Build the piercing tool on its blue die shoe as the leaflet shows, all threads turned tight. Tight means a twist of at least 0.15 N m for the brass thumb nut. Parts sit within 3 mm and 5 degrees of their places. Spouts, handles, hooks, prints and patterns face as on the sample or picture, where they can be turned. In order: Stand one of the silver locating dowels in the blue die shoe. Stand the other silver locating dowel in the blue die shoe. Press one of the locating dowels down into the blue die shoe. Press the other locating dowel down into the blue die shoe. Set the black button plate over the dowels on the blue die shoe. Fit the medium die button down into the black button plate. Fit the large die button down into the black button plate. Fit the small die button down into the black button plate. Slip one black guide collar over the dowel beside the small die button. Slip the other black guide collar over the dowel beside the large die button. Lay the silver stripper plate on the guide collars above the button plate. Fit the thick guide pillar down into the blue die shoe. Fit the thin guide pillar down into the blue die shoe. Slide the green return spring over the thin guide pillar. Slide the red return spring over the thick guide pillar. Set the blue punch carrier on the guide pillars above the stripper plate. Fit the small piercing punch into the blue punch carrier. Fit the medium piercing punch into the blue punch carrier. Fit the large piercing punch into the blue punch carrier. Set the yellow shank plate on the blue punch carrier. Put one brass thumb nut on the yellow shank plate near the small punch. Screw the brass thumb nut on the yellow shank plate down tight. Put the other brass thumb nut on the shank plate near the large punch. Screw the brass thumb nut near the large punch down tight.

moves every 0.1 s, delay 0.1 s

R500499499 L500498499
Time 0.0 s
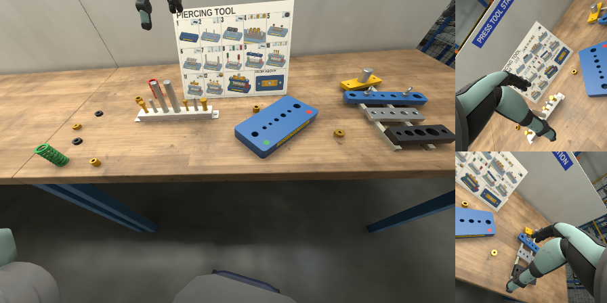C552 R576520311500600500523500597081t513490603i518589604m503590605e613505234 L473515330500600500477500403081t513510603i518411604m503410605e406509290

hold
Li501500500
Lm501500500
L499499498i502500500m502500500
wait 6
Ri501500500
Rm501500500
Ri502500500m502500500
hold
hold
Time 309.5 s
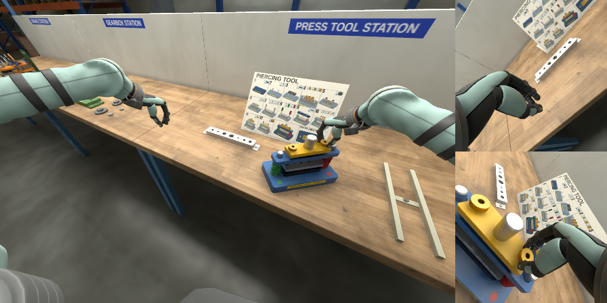C543 R580591354500600500476500597020t511520604i520552605m506553605e615556264 L441576366500600500452500412005t513470605i520452605m505452605e385531287

R500500498500524500500
R500500498500523500500
R500500498500523500500
R500500498500518500500
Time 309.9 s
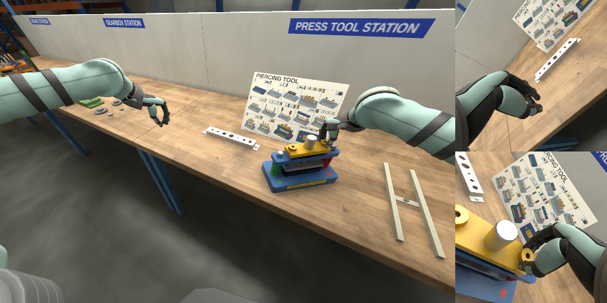C543 R580591354500600500512500599020t510521604i520552605m506554605e614552265 L441576366500600500452500412005t513470605i520452605m505452605e385531287

R500500498500509499500t508529489
hold
hold
R500500498500510501500
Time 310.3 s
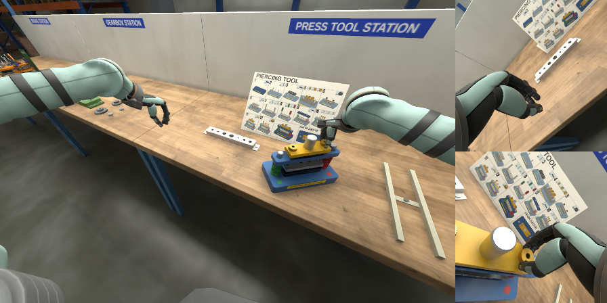C543 R580591354501600501528499596020t510521604i520552605m506554605e613551267 L441576366500600500452500412005t513470605i520452605m505452605e385531287

R500500498500521501500
R499500498499525500500e486491513
R499500498499523500500
R499500498500514500500t509529489i497483494m498484493
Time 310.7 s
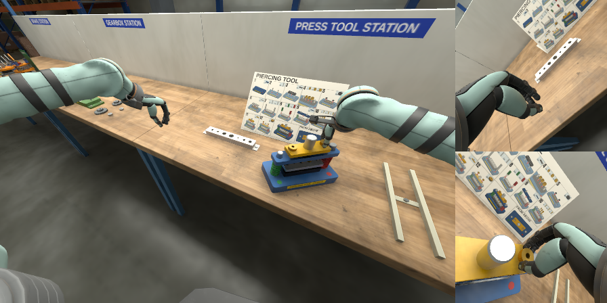C543 R580591354500600500555500584019t509521604i520552605m507554605e608548271 L441576366500600500452500412005t513470605i520452605m505452605e385531287

R500500498500505499500
Rt512529489
hold
R500500498500499500500t509523492i498487495m499488495
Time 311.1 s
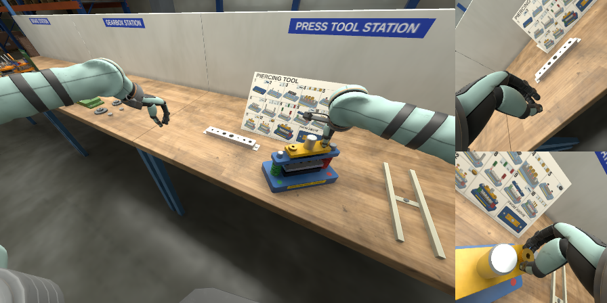C543 R580591354501600501561499579019t509521604i520552606m506554605e607547272 L441576366500600500452500412005t513470605i520452605m505452605e385531287

R500498498500493501500t503508499i499496499m500496499
R500497498499487501500t499500500i500501500m500501500
R500497498500490500500t499499500i499501500m500501500
Rt499499500i499501500m500502500
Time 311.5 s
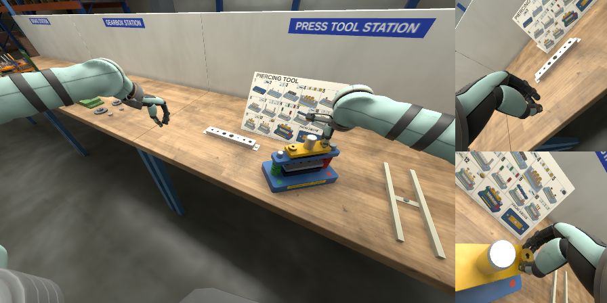C543 R580591354500600500553500585022t509520604i521553606m506555606e609548270 L441576366500600500452500412005t513470605i520452605m505452605e385531287

R500498498500500500500t499498499i499502499m500502499
Rt500495499i500506499m500505499
Rt502493500i500512499m500509499
Rt503496500i500510499m500507500
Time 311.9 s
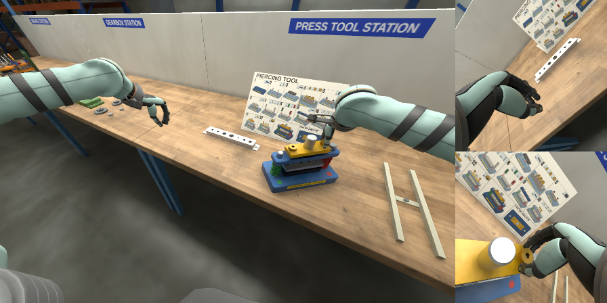C543 R580590354500600500550500586027t509517604i520556605m506558605e609548270 L441576366500600500452500412005t513470605i520452605m505452605e385531287

Rt503499501i500505500m500503501
hold
R500499499
R500500499t501501500i500499500
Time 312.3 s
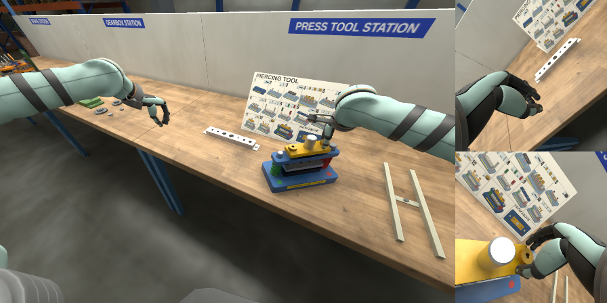C543 R580590354500600500550500586038t512514604i520565605m506564606e609548270 L441576366500600500452500412005t513470605i520452605m505452605e385531287

hold
hold
hold
R501489499
R501478499
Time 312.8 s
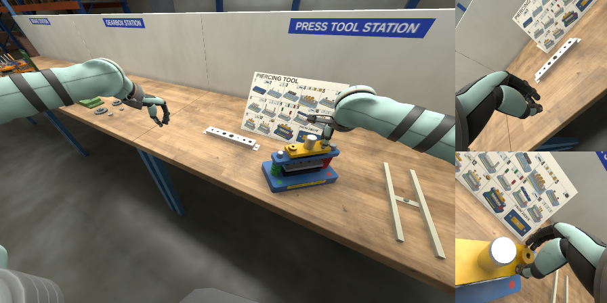C543 R580590354500600500550500586037t512515604i520564605m506564606e609548270 L441576366500600500452500412005t513470605i520452605m505452605e385531287

R500470498
R500464498
R503461498
R508462498t500497500i500503500m500503499
